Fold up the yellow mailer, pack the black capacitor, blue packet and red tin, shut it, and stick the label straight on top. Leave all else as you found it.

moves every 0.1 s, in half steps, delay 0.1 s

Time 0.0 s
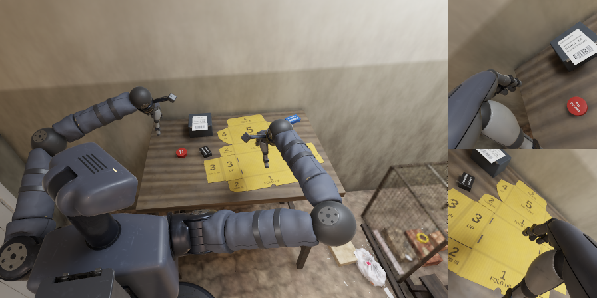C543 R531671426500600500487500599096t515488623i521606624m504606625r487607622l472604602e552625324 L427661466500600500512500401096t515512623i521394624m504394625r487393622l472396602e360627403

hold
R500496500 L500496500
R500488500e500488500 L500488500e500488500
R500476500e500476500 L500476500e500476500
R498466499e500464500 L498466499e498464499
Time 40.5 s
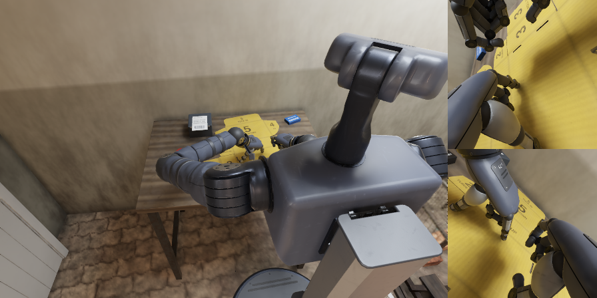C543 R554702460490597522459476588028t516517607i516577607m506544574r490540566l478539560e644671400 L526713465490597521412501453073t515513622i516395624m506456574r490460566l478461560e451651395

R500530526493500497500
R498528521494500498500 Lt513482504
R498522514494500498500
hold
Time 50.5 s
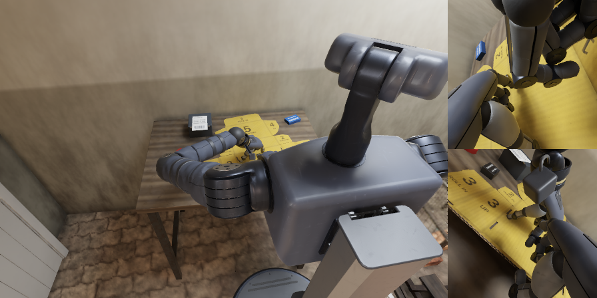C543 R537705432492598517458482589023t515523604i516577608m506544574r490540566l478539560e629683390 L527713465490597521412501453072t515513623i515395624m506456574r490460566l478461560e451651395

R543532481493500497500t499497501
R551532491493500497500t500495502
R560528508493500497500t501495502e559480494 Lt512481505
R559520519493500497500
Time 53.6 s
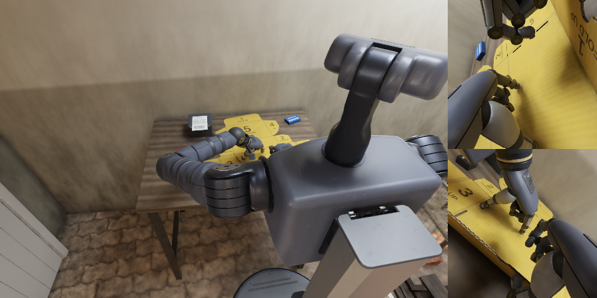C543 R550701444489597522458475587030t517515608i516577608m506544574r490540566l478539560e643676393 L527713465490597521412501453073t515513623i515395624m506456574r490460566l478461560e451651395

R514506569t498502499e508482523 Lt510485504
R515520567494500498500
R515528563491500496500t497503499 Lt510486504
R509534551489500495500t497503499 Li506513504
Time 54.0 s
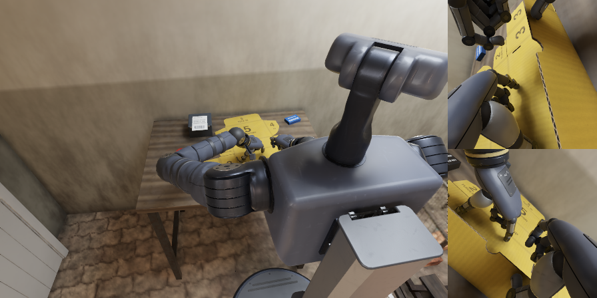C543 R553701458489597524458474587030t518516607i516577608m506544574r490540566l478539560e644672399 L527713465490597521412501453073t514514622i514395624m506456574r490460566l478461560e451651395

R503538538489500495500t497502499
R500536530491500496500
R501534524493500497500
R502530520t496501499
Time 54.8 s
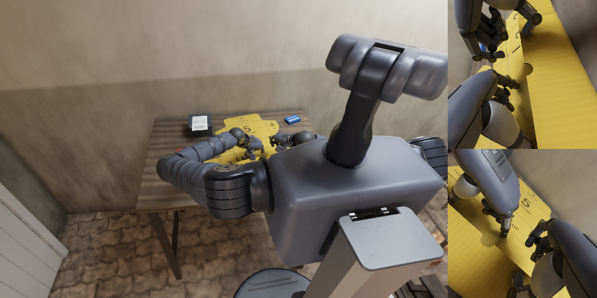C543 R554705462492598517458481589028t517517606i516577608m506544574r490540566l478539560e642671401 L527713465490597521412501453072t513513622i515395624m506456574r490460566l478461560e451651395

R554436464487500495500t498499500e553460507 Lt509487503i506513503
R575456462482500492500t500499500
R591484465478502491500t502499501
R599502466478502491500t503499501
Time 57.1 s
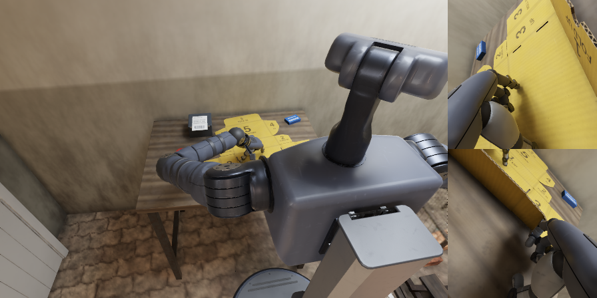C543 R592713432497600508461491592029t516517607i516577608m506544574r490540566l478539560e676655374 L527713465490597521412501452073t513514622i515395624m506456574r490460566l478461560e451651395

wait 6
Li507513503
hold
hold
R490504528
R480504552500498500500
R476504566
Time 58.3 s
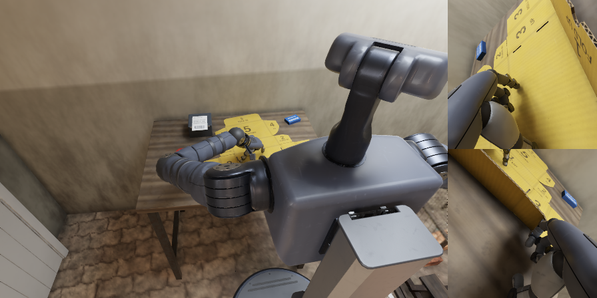C543 R591714435497600508461491592029t516517607i516577608m506544574r490540566l478539560e674657377 L527713465490597521412501452073t513514622i515395624m506456574r490460566l478461560e451651395

R476504568
R472504566
R466502560i500501500
R455500544498506499500 Lt506487503
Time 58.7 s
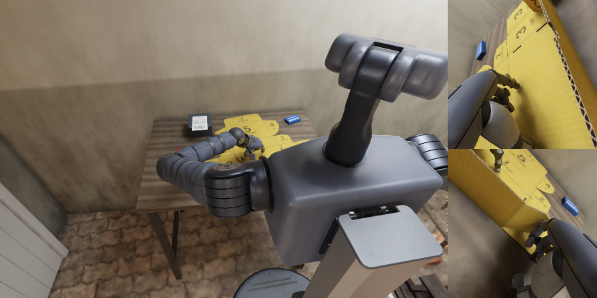C543 R585714448497600508460491591029t516517607i516577608m506544574r490540566l478539560e667662384 L527713465490597521412502452073t513514622i515395624m506456574r490460566l478461560e451651395

R444498529498510499500
R440490514500512500500
R443480502500512500500e449530522
R451470492500510500500e458520522 Li506514504
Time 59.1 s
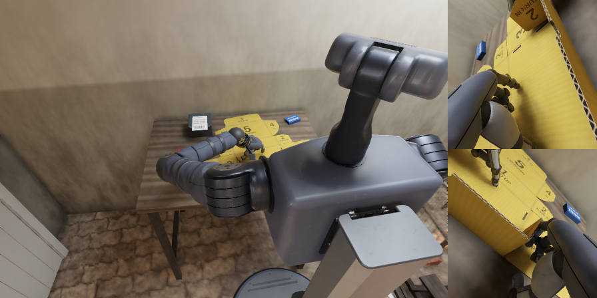C543 R574712452497600508466491594029t516517607i516577608m506544574r490540566l478539560e655670390 L527713465490597521412501452073t513514622i515395623m506456574r490460566l478461560e451651395

R459464489t500502500i500498500
R472476495t500503500i500497499m500500499
R482492501498500499500t501508499i501492498m500500497r500500497l501500498
R487500505t502517496i503484494
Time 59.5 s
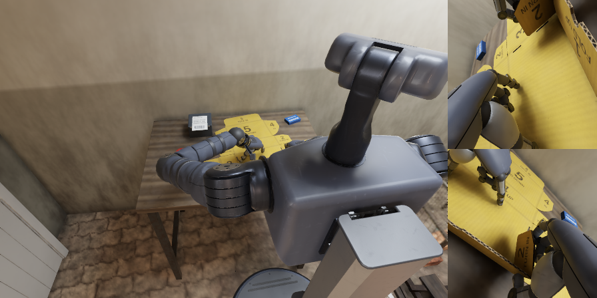C543 R567705449498600509470491595027t515517607i516576607m506544574r490540566l478539560e650672393 L527713465490597521412501452073t513513622i515395624m506456574r490460566l478461560e451651395

R487500505t503524492i504479490m500500497r500500497l501500497
R487502505i503485493m500500497r500500497l501500497
R486502507t503520492i502489497m500500497r500500497
R486500507i500494502r500500497l500500498
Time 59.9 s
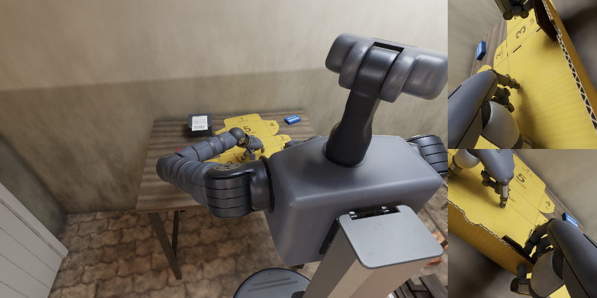C543 R565705448498600508470492595003t516532604i520555599m506545571r490540562l479539556e648673393 L527713465490597521412501452073t513513622i515395624m506456574r490460566l478461560e451651395

R484500508t504515494i500497503m500500497r500500497l500500498
Rt503511495i499500502m500500497l500500498
Rt503506496i499503501m500500497r500501497l500501498
Rt503502498i499505502m500500497l500501498
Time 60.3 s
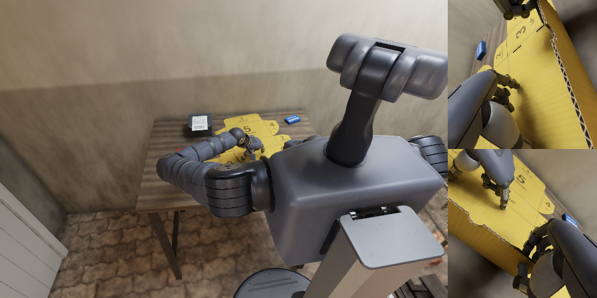C543 R564704449498600508470492595002t515534606i520554603m506547569r491540559l479539553e647673394 L527713465490597521412501452073t513514622i515395624m506456574r490460566l478461560e451651394

R497504507t502500498i499505502m500500497 L497506507498500499500
Rt501499499r499501499l500501499
Rt500504499i500496500m500499498
Ri501494499r499501499l500501499 Li502507501
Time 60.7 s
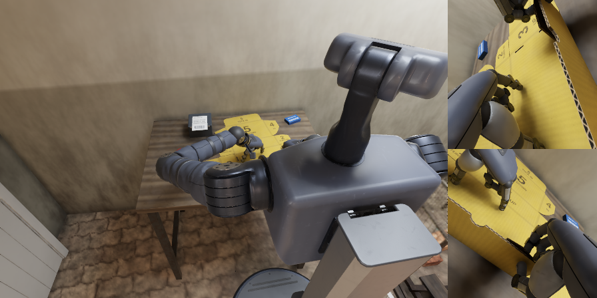C543 R564704450498600508470492595005t518533605i519560605m506547566r490541557l478541552e647673394 L527712466491597521412502452063t518507624i521402626m506456574r490460566l478461560e451651395

Rm500499498r500502499 Li501507501
Rt500503500 Lt501495501
Rt500501500i500501501m500499499r500501500l500500501 Li499506501
Rm500498502r500499502l501499502 Lt501496501
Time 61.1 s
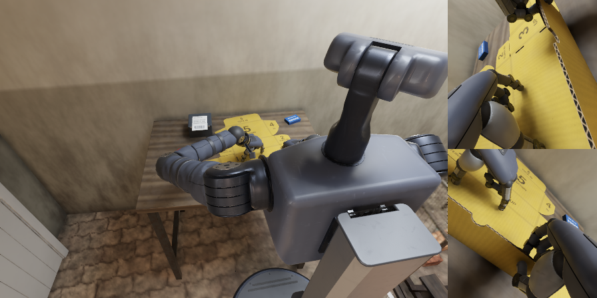C543 R564704449498600508470492595001t517535606i519556605m506546563r490543556l478542551e647673394 L527712466491597521412502452062t517507624i521403626m506456574r490460566l478461560e451651395

Rt500501500m500498503r500499503l501499503 L496514498499500502500i498506501
Rm500499503r500499503 L496516498t502497501
R499504502i500500501m500500503r500499503l500499502 L493526495497500501500t502498500i498505501
R496506500m500500504r500499503l500499502 L492540492t502498500i498505501
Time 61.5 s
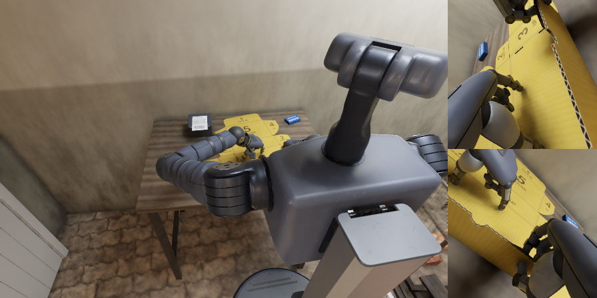C543 R564704449498600508470491595000t517535606i519557606m506544566r490542559l479540554e647673394 L527712466491597521412502452062t516507624i519404626m506456574r490460566l478461560e451651395

R494508500i499501501m500500504l500499502 L489554489495500502500t503499500i498505501
R494508500m500500502 L486566487494500504500i498504500
R490510504i500499500m500500501r500500499l500501500 L484568491492500503500
R488510508t500499500i501500499m500500499l500501499 Lt508500500i502503501
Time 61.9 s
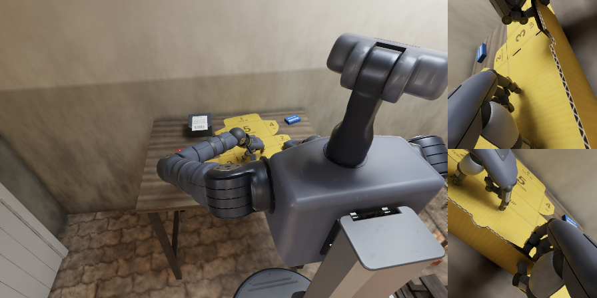C543 R563704448497600509470491595001t517535606i518558607m506544567r490541561l478539556e646673394 L528713464491597521412502453063t510508623i512404625m506456574r490460566l478461560e451652395

R489508511t500498500i500501499 L480566496
R491504511t501500500i500500499
R496480514498498499500t501499500i500501500 Lt510499501i505503501
R499454519498494499500t501495501i500505500 Lt509499501
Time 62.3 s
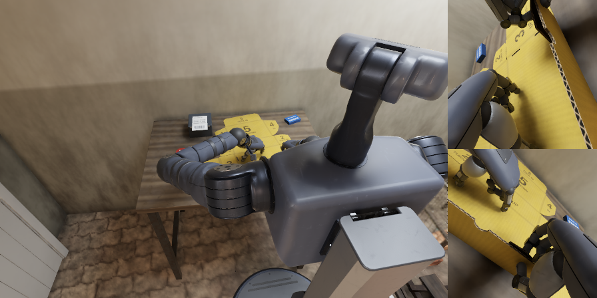C543 R562704448498600508470491595003t517533607i519559607m506544566r490541560l478540555e645674394 L528713464491597521412502453063t509508622i512404626m506456574r490460566l478461560e451652394

R504456536498482499500t499486499i499516500m500500504r500500502l500500501 Li506503501
R510478554498472499500t498481498i497520500m500500506r500499503l500500502 Li506503501
R515496563498466499500t498487499i498513500m500500506 Lt509500500i507503501
R515500563498464499500t499495500i498504500m500500504r500500502
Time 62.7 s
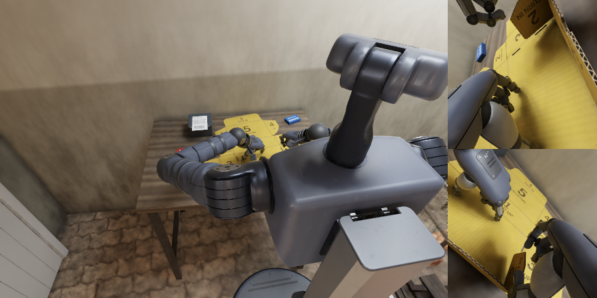C543 R564696456497600508453492588029t516517607i516578607m506543572r490540563l478540557e650667400 L528712465491597521412502453062t510507623i513403625m506456574r490460566l478461560e451652395

R512500564498462499500r500500502l501500502 Li507504502
R512502564497462501500i500499501r500500502 Li507505502
R515502563497464501500r500500502
R515502563498464499500l500499501 Li507505502
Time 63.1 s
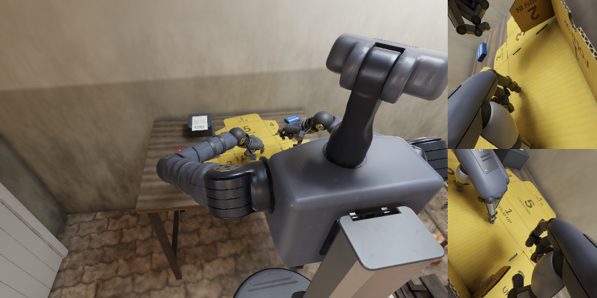C543 R567695466495600506433493574029t516516607i516577607m506543574r490540565l479540558e653661404 L528712465491597521412502452063t511507622i514403626m506456574r490460566l478461560e451652394

R513502562498464499500
R513504562498464499500
R513504562498464499500
R513502562499464502500 Li507504501
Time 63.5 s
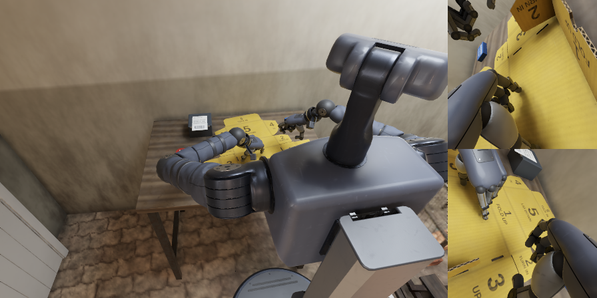C543 R571694478495600504414494551029t516516607i516577608m506543574r490540566l478539559e651653412 L527712465491597521412502452063t512507622i515403626m506456574r490460566l478461560e451652394

R513502562499462502500 Li507503501
R513504562498462499500 Li507502501
R511508561498462499500 Li507502501
R511514561498464499500
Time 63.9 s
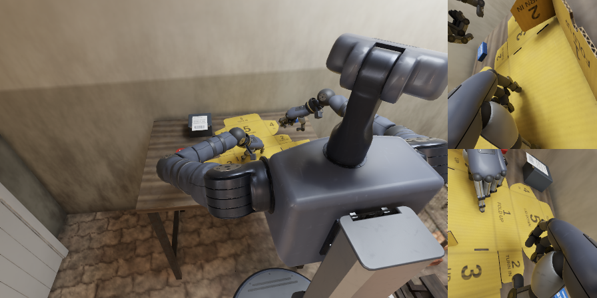C543 R574694489493600501404493526029t516516607i516577608m506543574r490540566l478539559e642650420 L527712465491597521412502452063t512507622i515403626m506456574r490460566l478461560e451652394

R507540555500468500500 Li507501501
R501568544501474498500
R497584527499486497500
R494582515 Li507500500
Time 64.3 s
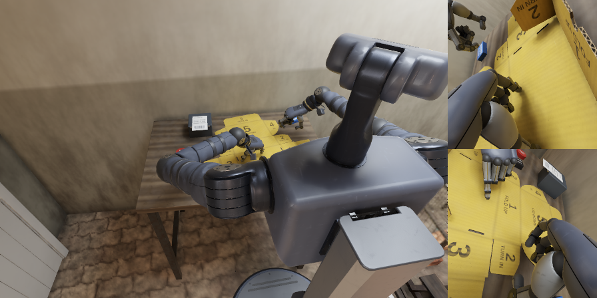C543 R575704497493600500401493508029t516516607i516577608m506543574r490540566l478539559e627649426 L527712465491597521412502452062t512507622i516403626m506456574r490460566l478461560e451652394

R496556509500500500500 Li507499500
R497528507 Li507498500
Li507498500
R499508508
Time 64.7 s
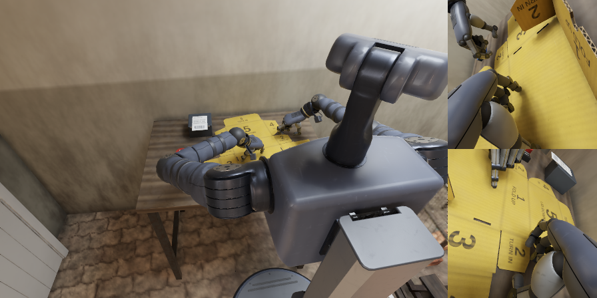C543 R574710497493600501401493508029t516516607i516577608m506543574r490540566l478539559e624650426 L527712465491597521412502452062t512507622i516402626m506456574r490460566l478461560e451652394

hold
Li507498500
R498508510
R499512513
hold
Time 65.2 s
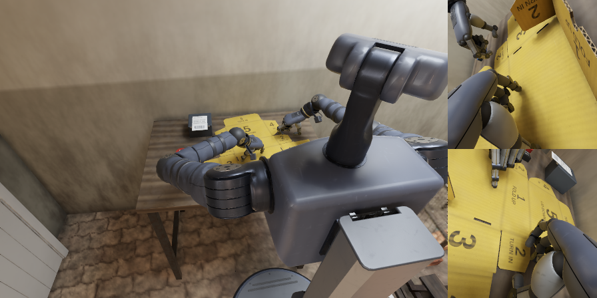C543 R575711497493600501401493508029t516516607i516577608m506543574r490540566l478539559e625650426 L527712465490597521412502452062t512507623i516402626m506456574r490460566l478461560e451652394

Li506498500
hold
hold
R498508510
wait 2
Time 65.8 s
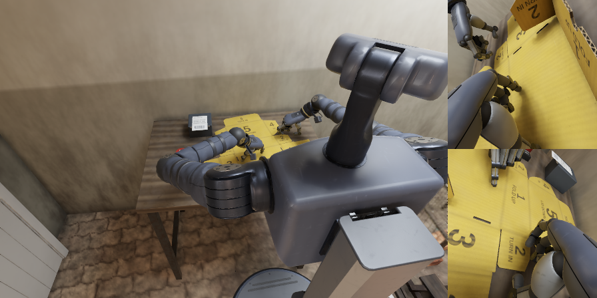C543 R575711497493600501401493508029t516516607i516577608m506543574r490540566l478539559e624650426 L527712465490597521412502452063t512507622i516402625m506456574r490460566l478461560e451652394

hold
hold
hold
hold
Li506499500
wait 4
Li506500501
Li506501501
hold
hold
R496512509 L486566492
R494516508
R493518510 L486564492
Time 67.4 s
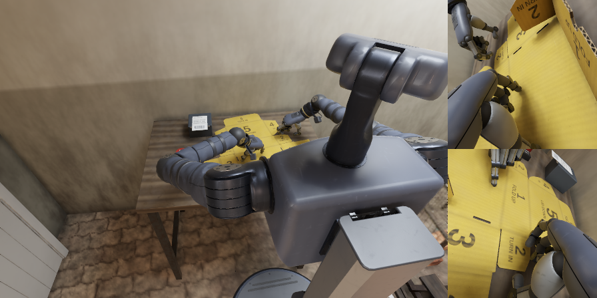C543 R574712497493600501401493508029t516516607i516577608m506543574r490540566l478539559e623650426 L527712465491597521412502452063t512507622i516402626m506456574r490460566l478461560e451652394

R493518510
R493518510 L488562493i505501501
R492518508 L488560493
R492518508
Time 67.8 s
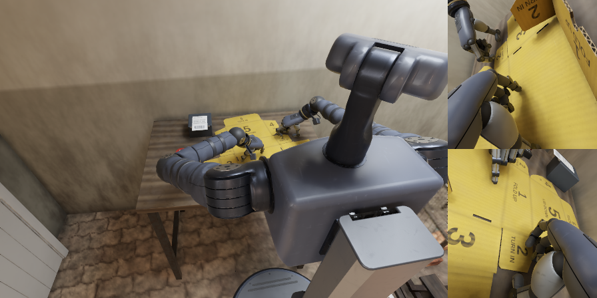C543 R573714498493600501401493508029t516516607i516577608m506543574r490540566l478539559e621650427 L527712465491597521412502452062t512507622i516402626m506456574r490460566l478461560e451651394

R494518508 L488558493
R492520508
R491520507 Li506500500
R487516505 Li505499500
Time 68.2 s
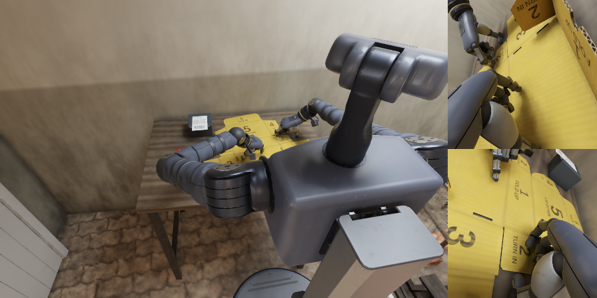C543 R572716498493600501401493508029t516516607i516577608m506543574r490540566l478539559e619650427 L527712465491597521412502452062t512507623i516402626m506456574r490460566l478461560e451651394

R486514503
R486514503t501500500 L488558493i505499500
R484514502
R484516502
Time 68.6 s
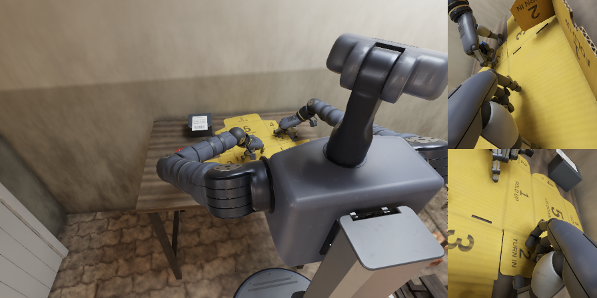C543 R571716498494600501401494508030t515515607i516577608m506543574r490540566l478539559e618651427 L527712465490597521412502452063t512507623i515401625m506456574r490460566l478461560e451651394

R486514503t502502500
R486510503
R486506503t503503499 Li506500501
R486500503
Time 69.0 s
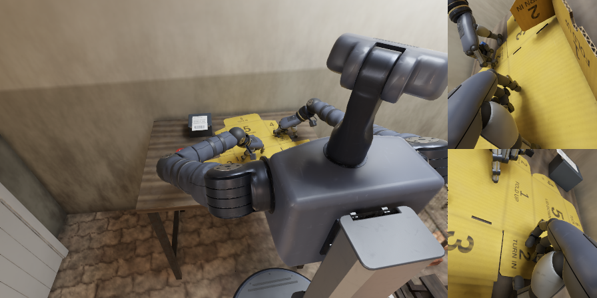C543 R571716497494600501401494508031t514514608i516577608m506543574r490540566l478539559e618651427 L527712465490597521412502452063t512507622i515402625m506456574r490460566l478461560e451651394

R485492505t503504498 Li506501501
R481484503498500504500e515496500
R480476502499500508500t504505498 Li506500500
R472468499499500513500t504505497
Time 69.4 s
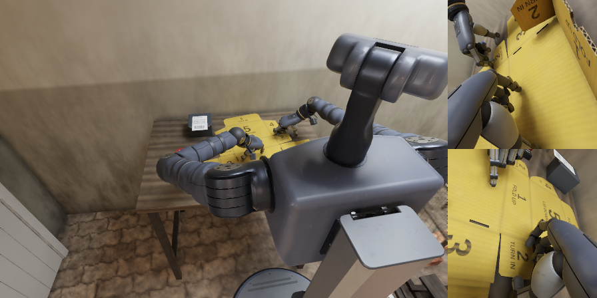C543 R570712497492600501401492508031t515514608i516577608m506543574r490540566l478539559e621650427 L527712465491597521412502452063t512507622i515402626m506456574r490460566l478461560e451651394

R462464497499500517500t504506497 Li506499500
R450462494500500520500
R438470491500500522500t504506497
R429484488498500521500 Li505500501
